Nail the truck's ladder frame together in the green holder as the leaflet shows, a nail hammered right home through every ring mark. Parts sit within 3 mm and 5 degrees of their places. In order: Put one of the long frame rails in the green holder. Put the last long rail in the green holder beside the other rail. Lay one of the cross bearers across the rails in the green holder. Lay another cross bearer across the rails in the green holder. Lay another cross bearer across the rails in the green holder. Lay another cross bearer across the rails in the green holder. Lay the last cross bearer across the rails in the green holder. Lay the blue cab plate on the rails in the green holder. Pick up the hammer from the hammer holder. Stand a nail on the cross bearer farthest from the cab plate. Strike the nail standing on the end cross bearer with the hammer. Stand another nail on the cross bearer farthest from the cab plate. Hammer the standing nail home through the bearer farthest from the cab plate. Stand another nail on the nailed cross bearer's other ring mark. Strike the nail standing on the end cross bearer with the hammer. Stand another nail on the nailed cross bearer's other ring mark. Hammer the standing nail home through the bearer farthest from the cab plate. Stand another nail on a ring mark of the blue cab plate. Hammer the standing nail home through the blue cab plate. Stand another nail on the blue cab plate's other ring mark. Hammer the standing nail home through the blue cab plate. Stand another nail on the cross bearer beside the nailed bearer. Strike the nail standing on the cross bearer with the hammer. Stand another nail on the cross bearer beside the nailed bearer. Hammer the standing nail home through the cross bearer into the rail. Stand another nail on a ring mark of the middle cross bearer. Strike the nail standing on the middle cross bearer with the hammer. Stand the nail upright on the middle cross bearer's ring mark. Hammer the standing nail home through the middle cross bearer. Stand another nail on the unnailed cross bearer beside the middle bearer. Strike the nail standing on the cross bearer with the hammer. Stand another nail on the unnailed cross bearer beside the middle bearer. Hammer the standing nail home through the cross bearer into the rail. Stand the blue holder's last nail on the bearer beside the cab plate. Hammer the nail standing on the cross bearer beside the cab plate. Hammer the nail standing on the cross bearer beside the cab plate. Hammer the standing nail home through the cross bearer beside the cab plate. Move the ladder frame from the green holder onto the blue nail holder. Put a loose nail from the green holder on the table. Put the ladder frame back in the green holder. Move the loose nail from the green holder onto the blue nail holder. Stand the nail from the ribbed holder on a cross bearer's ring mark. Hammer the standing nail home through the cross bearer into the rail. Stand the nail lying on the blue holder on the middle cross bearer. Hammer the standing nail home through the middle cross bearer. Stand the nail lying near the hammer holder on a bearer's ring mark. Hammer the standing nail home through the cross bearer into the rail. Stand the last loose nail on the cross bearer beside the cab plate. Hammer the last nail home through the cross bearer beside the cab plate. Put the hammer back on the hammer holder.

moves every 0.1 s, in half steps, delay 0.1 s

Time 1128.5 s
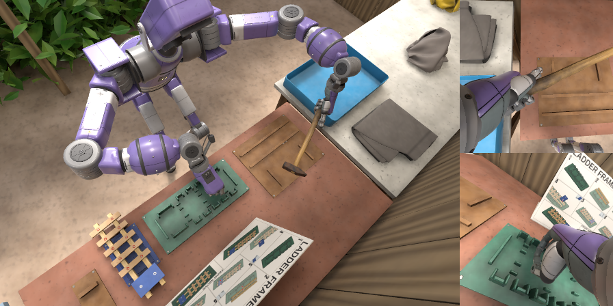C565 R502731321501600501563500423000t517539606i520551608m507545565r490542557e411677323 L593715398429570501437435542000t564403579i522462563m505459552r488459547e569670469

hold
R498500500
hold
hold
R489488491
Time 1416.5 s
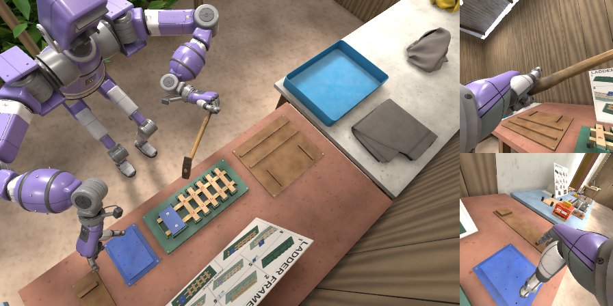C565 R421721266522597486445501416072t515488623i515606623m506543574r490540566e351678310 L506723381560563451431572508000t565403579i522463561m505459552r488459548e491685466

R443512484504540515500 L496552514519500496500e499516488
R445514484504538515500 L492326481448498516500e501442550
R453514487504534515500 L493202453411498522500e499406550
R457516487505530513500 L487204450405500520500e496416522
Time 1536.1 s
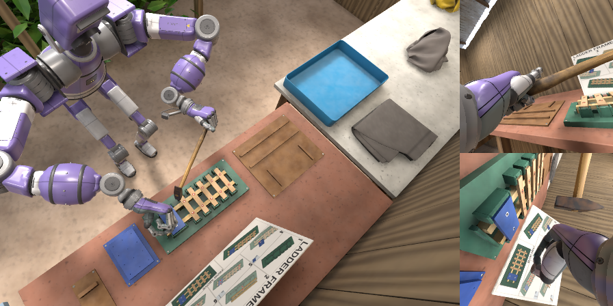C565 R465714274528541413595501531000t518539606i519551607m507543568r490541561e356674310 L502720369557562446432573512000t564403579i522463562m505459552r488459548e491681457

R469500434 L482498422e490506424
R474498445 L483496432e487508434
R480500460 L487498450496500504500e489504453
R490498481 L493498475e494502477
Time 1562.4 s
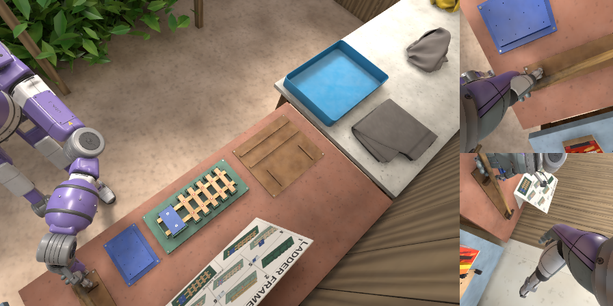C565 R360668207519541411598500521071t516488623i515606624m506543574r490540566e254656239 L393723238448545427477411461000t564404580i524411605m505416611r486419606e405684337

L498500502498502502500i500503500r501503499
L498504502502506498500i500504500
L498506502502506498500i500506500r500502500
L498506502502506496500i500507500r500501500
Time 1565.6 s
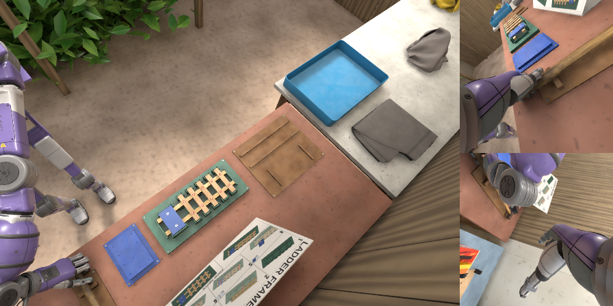C565 R360668207518541411598501520071t516488623i515606624m506543574r490540566e254655239 L391740246487599490425483436000t564405580i523419605m505416611r487421606e373669307

hold
hold
hold
hold
Lm501500500
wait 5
Lm499500500
hold
hold
hold
hold
Lm500499500
hold
Lt500500499
hold
hold
hold
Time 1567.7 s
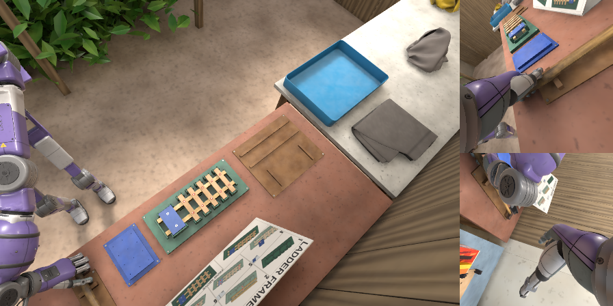C565 R360668207518541411598500520071t516488623i515606624m506543574r490540566e254655239 L391740246487599490425483436000t564405579i523419605m505416611r487421606e373669307

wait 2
Lm501500500
hold
L502500502500500498500
L508502519502500496500
L514504540505500494500
L517502548505500494500m499500500
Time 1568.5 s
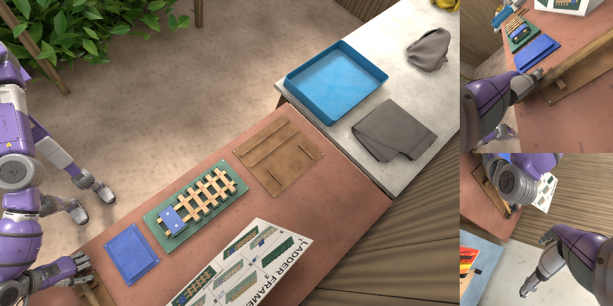C565 R360668207519541411598500521071t516488623i515606624m506543574r490540566e254655239 L392741251490599491424486436000t564405579i523419605m506416611r487421606e381671311

L515490546505500494500
L507456529504500496500
L502422516e543466511
L498406522e553444514
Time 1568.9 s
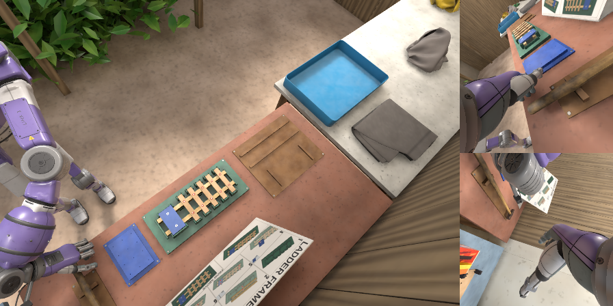C565 R360668207519541411598500521071t516488623i515606624m506543574r490540566e254655239 L394732258493600493424490436000t564405579i523419605m505416611r487421606e392669316

L496410540e562430521
L493420562e567424531
L492436572e560428537
L493456562e543440531
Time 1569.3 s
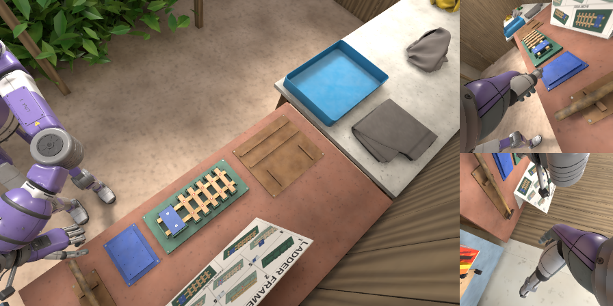C565 R360668207519541411598500521071t516488623i515606624m506543574r490540566e254655239 L393715269493599493424490436000t564405579i523419605m504416611r487421606e406654323

L495470542e526456521
L498486520e511476509
hold
L500500500502500500500
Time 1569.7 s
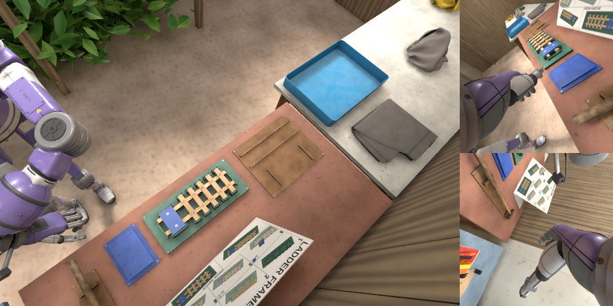C565 R360668207519541411598500520071t516488623i515606624m506543574r490540566e254655239 L392711275493600493424490436000t564405579i523419605m504416611r487421606e410648326

hold
hold
hold
hold
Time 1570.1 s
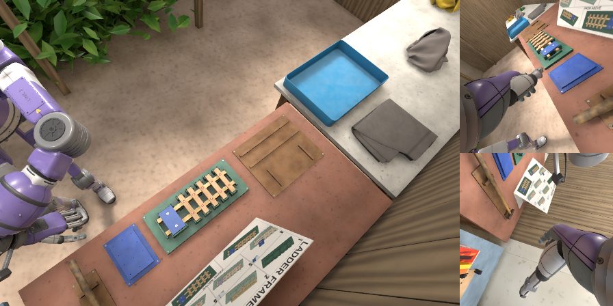C565 R360668207518541411598501520071t516488623i515606624m506543574r490540566e254655239 L392711275493600494424491436000t564405579i523419605m504416611r487421606e409648326

hold
hold
hold
hold
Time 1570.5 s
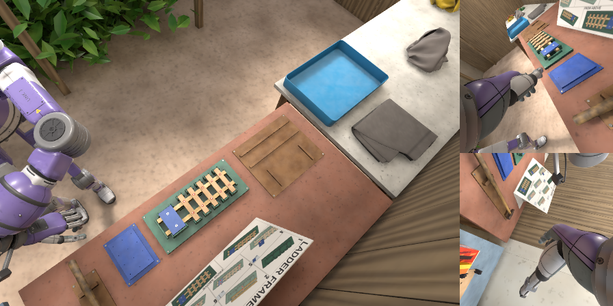C565 R360668207519541411598500520071t516488623i515606624m506543574r490540566e254655239 L392711275493600494424490436000t564405579i523419605m504416611r487421606e409648326

hold
hold
hold
hold
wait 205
done
